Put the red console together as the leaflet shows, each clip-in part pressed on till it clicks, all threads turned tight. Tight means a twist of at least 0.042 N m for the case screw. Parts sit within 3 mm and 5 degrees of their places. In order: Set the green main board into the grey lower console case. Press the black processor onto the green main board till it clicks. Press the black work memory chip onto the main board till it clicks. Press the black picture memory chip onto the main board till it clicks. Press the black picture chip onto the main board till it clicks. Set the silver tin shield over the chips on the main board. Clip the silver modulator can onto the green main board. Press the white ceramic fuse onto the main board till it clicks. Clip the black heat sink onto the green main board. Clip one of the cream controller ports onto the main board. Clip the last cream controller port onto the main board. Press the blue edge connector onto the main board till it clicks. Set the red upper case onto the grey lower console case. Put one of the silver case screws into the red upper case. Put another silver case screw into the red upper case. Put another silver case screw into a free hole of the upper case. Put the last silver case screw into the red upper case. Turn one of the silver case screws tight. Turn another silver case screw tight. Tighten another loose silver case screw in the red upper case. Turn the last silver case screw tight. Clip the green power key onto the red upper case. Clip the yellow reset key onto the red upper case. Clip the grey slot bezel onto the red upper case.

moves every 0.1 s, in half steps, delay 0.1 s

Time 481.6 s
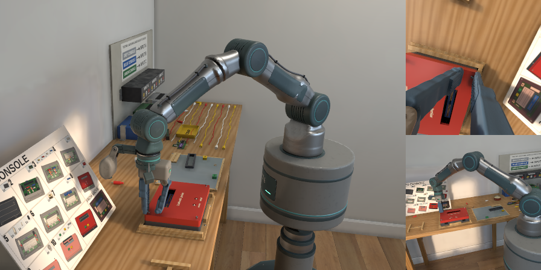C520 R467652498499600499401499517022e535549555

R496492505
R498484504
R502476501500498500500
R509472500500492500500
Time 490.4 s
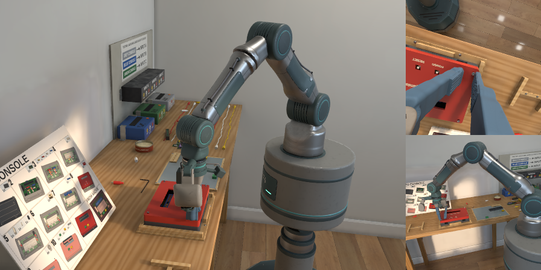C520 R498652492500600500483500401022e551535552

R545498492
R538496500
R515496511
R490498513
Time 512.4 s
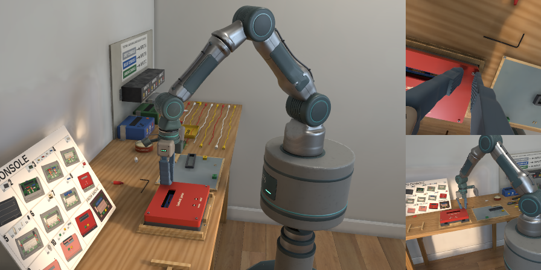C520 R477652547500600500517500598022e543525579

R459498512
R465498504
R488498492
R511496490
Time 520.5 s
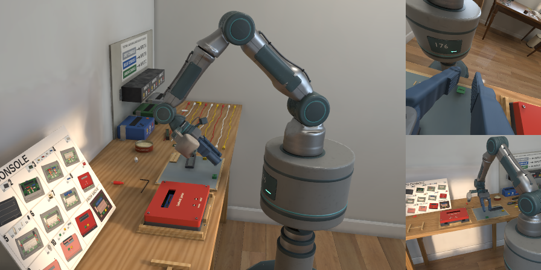C520 R520647575575564484484495401027e530531596

R508548502
R508544502499498502500
R506534501
R504522502
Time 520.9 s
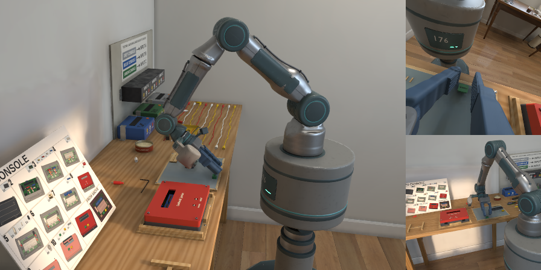C520 R521657575576564485485494401027e525537595

R502514501
R502512501
R502508501
R501500503
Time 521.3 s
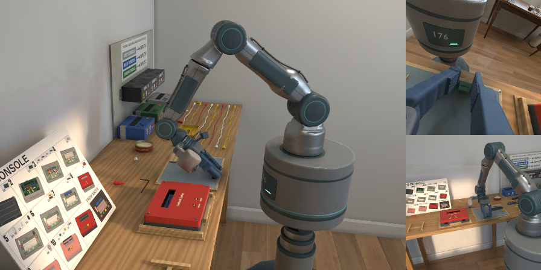C520 R521660575575564485485494401027e524538595

hold
hold
R502498501502500501490
hold
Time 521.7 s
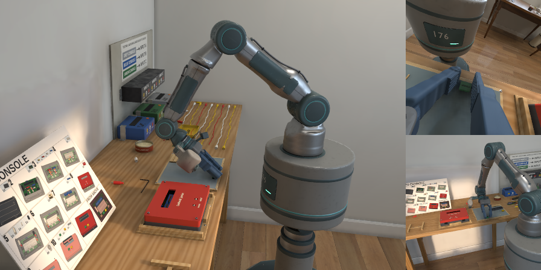C520 R521660576575564485485495401027e524538595

hold
hold
hold
hold
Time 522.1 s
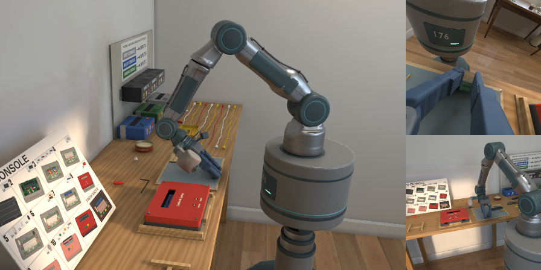C520 R521660576575564486485495401020e524538595

R502498501500500500496
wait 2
R502488501
R503478499
R501462494
R498452481
R487448457
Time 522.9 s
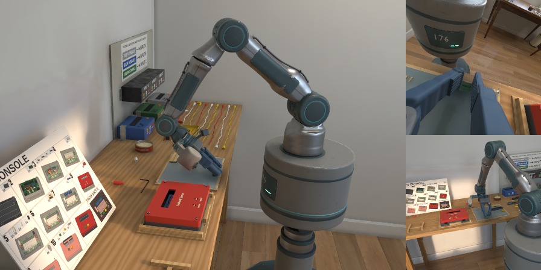C520 R521654575575565486485495401020e528534595

R481452432
R477464412
R476474405
R474480404498502499500
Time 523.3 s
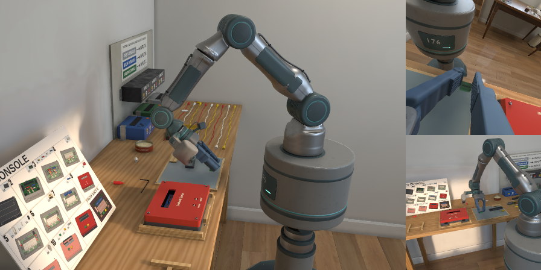C520 R517646560575565486486496401020e530534586

R472480403
R474482404
R474482404
R474482404
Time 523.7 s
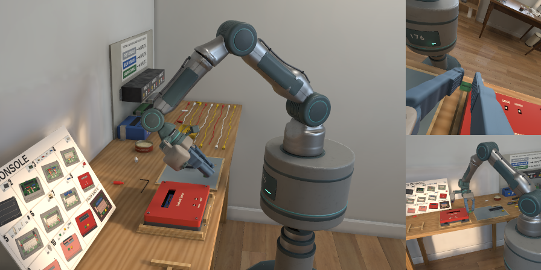C520 R511642539575564486486496401020e529539576

R472482403
R473484406498504499500
R474490409
R479502422
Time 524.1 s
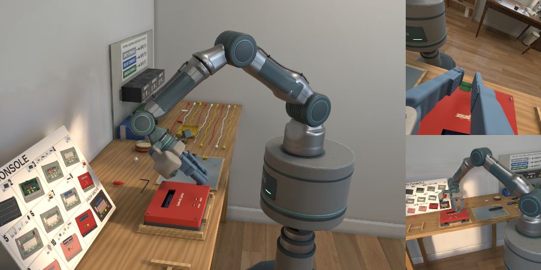C520 R506638519575564486485496401020e528548567

R484518440
R490528465
R494532484499502502500
R499522497
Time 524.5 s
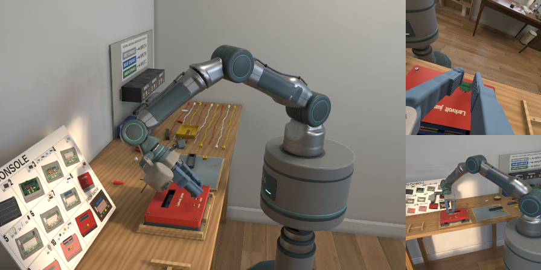C520 R503643507576564485484496401020e525556561

hold
hold
hold
hold
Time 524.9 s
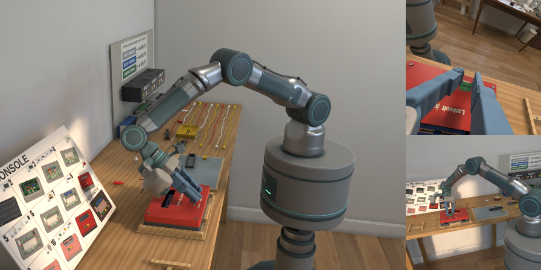C520 R503645507575564485484495401020e525556561

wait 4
R505504503498500499500
R509510504
R507510503497502501500
R504506502
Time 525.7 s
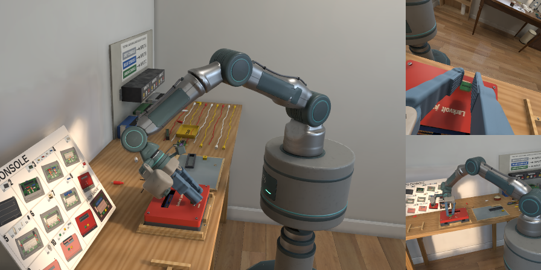C520 R503647507575564484484495401020e525557561

R503504503
R503504503500500500492
R502506501
R504506502
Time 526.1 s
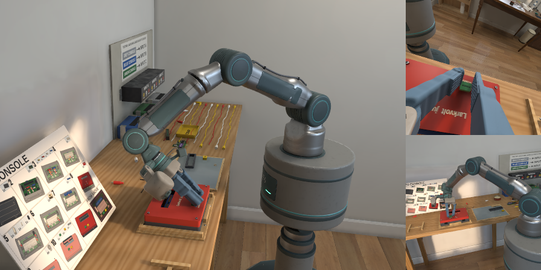C520 R504648507575564483483494402020e525557561

R504510500
R506514501
hold
R506514501
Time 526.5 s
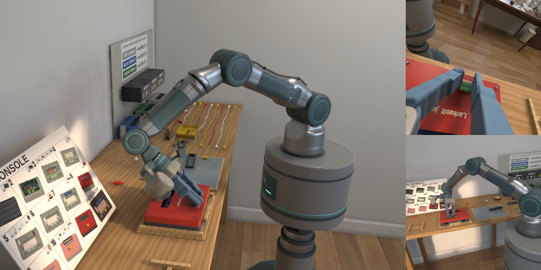C520 R504648507575564483483494402020e525557561

hold
hold
hold
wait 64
R504506502
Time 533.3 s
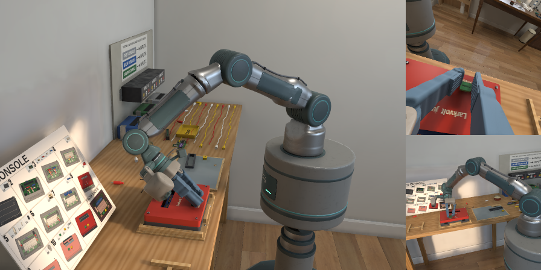C520 R504648507575564483483494402020e525558561

R501498503500500500510
R501498503500500500505
hold
hold
R503494503
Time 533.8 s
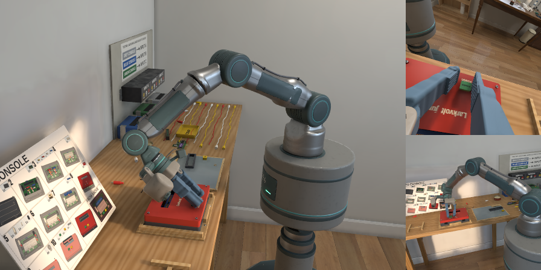C520 R504649507575564484483495402025e525557561

hold
R502494501
R502486501
R503476503498500499496
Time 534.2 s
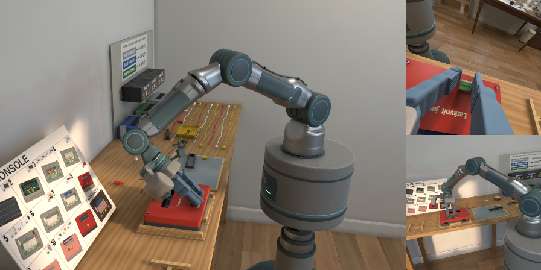C520 R504648507575564483483495402025e525557561

R504470520498506499500
R505470542500516500500
R506476567500526500500
R506488587500534500500
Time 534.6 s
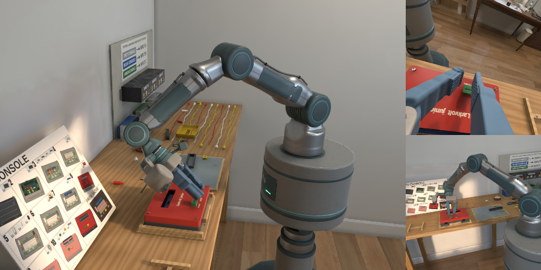C520 R504642513573564477475494403021e527547569

R506496596500538500500
R507498598502538501500
R508498596502536501500
R508498596500536500500
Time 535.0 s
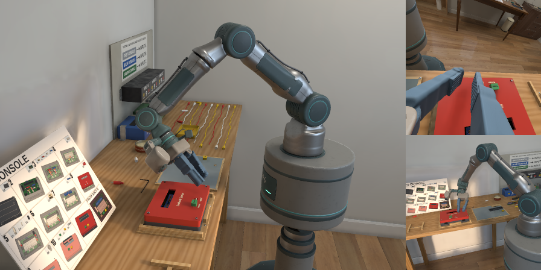C520 R505642532564564458450494414021e530534585

R508498596500536500500
R506498596502538501500
R506500596503538499500
R506500596503536499500
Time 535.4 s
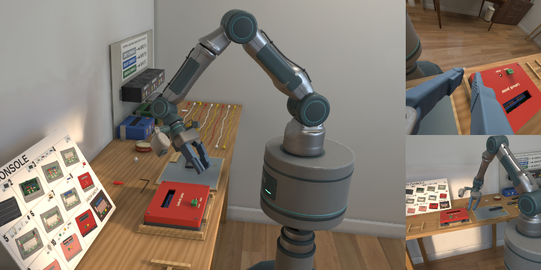C520 R505642552550564441427494431021e534526602

R506500596500536500500
R506498596500536500500
R506498597503538499500
R506498597503538499500
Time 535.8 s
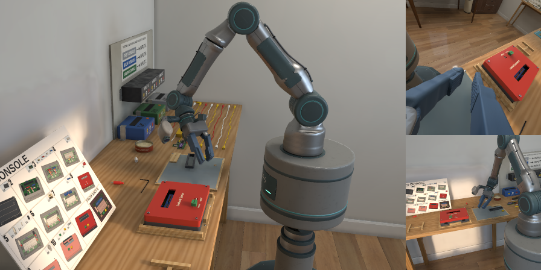C520 R506642573532563430411494454021e539522617

R506500596502538501500
R505500595502536501500
R505500595503536499500
R504500597501536498500
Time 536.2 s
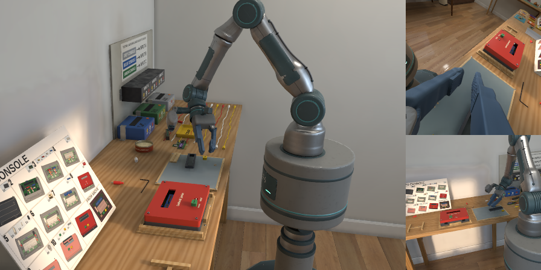C520 R506642594511564424402494481021e546519630

R503502594501536498500
R504506586502534501500
R505514562502524501500
R502520538503516499500
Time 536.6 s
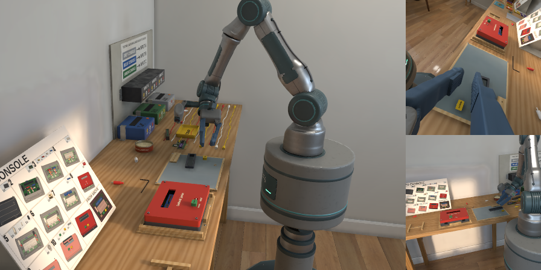C520 R507644613491563423400494507021e551519641

R499516517
hold
hold
hold
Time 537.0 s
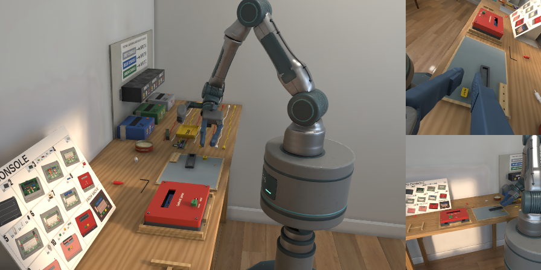C520 R506646617488564424401495511021e551520643

hold
hold
R502498496
hold
hold
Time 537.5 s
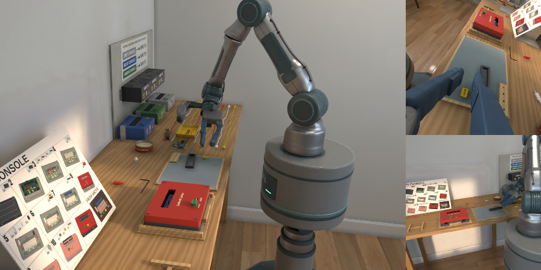C520 R506646617488564424401495511021e551520643

hold
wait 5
R501518498
R498536499499502502500
R496544498
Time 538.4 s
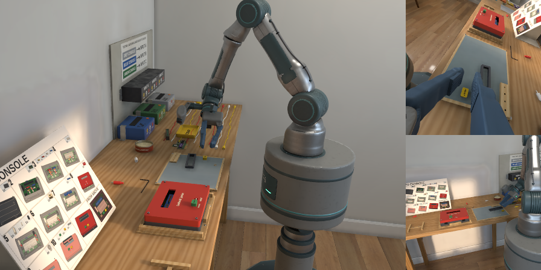C520 R506650617488564424401495512021e548523645

R496538498
R498530499
R501524498
R503518499
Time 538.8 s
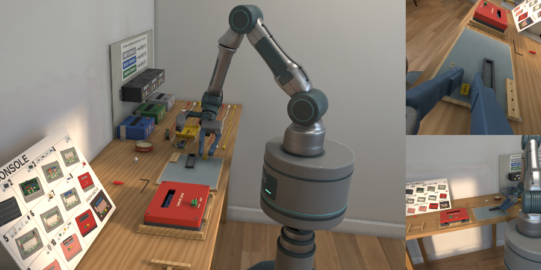C520 R505658617487564424401495512021e543528647

R503516499
R503510499
R505504498
hold
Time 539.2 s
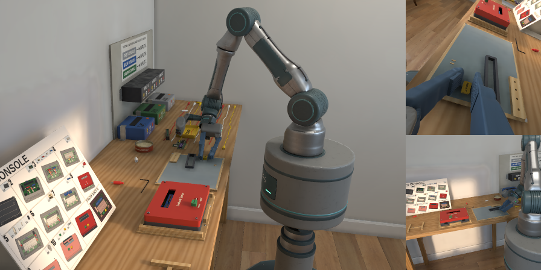C520 R505660617487564424401494512021e542529648

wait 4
R505502498501500498490
hold
hold
hold
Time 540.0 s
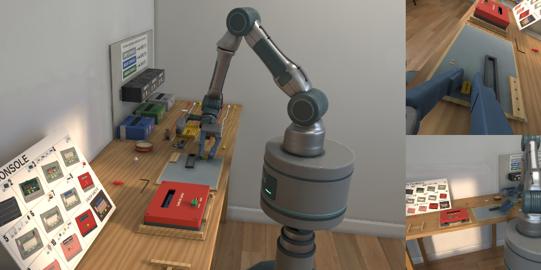C520 R505660617487563424401494512015e542529649

hold
hold
R505502498501500498496
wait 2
R505492498
R504482495
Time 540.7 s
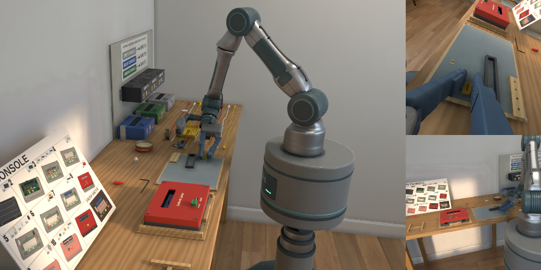C520 R505660617487564424401495512014e542529648

R501468478502500501500
R498462457
R496468428
R494478403
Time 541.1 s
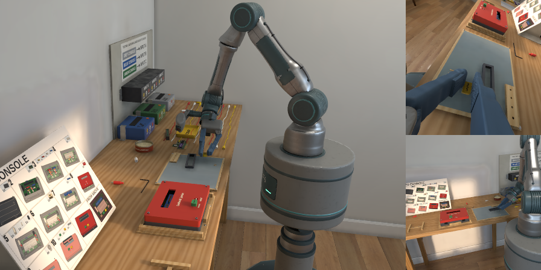C520 R505653608487564425401495512014e545523640

R493482391
R492482388500502500500
R494482389
R494482389
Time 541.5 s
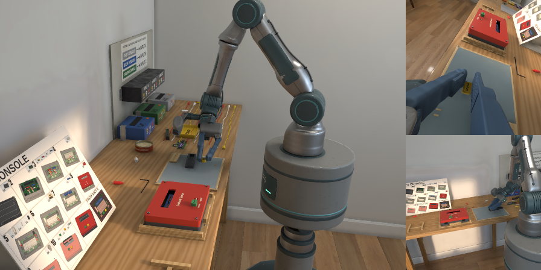C520 R503650585487565425401495513014e544519625

R491484390497502501500
R491484390
R492484388
R492482388500502500500
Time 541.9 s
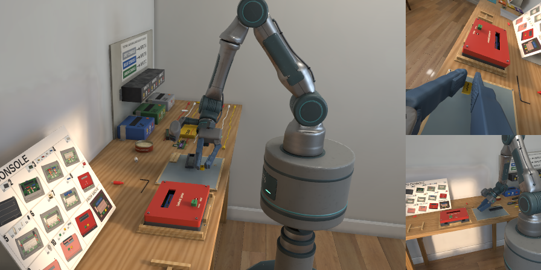C520 R502647561487565425401496514014e545517610

R490482389
R490482389
R491484390
R491484390499502502500
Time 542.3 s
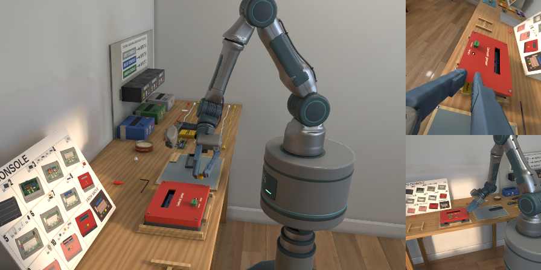C520 R500644538486565425401496514014e548516596

R491486395
R491488401
R492502426
R496514456
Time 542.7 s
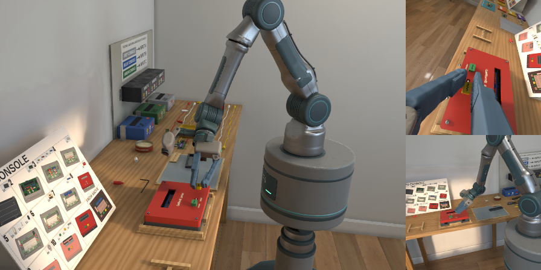C520 R499643517486565426401496515014e550517585

R499512482
hold
hold
hold
